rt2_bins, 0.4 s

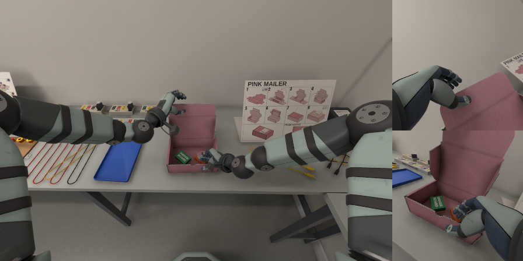R 476 -29 879, -1 57 -82, 100 2 0, 29, tips 13 19 105, 18 60 105, 3 60 105, -10 60 102. L 614 48 1072, 58 -57 -58, -71 -1 -70, 36, tips 13 -15 105, 17 -63 105, 3 -64 105, -10 -65 102. Base. Head 0 47. Camera 134 0 1446, 68 0 -73, 0 -100 0

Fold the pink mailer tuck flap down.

0 129 133 116 128 128 128 166 128 128 128 128 128 128 128 128 128 128 128 128 129 127 117 129 126 130 143 128 128 128 128 128 128 128 128 128 128 128 128 128 128 128 128 128
